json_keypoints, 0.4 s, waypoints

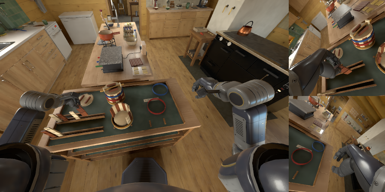R 431 -268 388, 21 0 -98, 98 0 21, 23, tips 15 28 124, 24 66 125, 7 66 125, -10 40 66, -22 39 59. L 425 410 275, 0 0 -100, -95 -31 0, 5, tips 15 -37 124, 23 -57 125, 6 -56 125, -10 -42 56, -22 -41 51. Base. Head 0 52. Camera 108 1 771, 62 0 -78, 0 -100 0
{"right": {"points": [405.3, -268.9, 505.4, 409.9, -268.4, 383.6, 451.7, -268.6, 392.6], "thumb": [14.6, 27.9, 124.4], "index": [23.9, 65.6, 125.4], "middle": [6.6, 65.6, 125.2], "ring": [-9.8, 40.2, 65.7], "little": [-21.7, 38.8, 59.3]}, "left": {"points": [424.6, 409.2, 395.5, 412.8, 405.8, 275.5, 436.3, 413.6, 275.5], "thumb": [15.1, -37.0, 124.2], "index": [23.5, -57.3, 125.0], "middle": [5.6, -56.3, 124.9], "ring": [-10.2, -42.4, 56.0], "little": [-21.7, -41.5, 50.9]}, "base": [0.0, 0.0, 0.000], "head": [0.002, 0.900]}

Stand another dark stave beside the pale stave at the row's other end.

{"right": {"points": [405.2, -269.3, 505.1, 409.9, -268.7, 383.3, 451.6, -269.0, 392.4], "thumb": [14.7, 27.8, 124.4], "index": [23.9, 65.7, 125.4], "middle": [6.6, 65.6, 125.1], "ring": [-9.8, 40.9, 65.2], "little": [-21.5, 38.8, 59.3]}, "left": {"points": [404.7, 269.3, 396.1, 394.9, 265.5, 276.1, 413.3, 273.3, 276.1], "thumb": [16.2, -47.4, 121.0], "index": [22.5, -51.8, 123.1], "middle": [5.4, -50.5, 122.2], "ring": [-10.5, -42.8, 55.9], "little": [-21.3, -41.5, 50.8]}, "base": [0.0, 0.1, 0.000]}
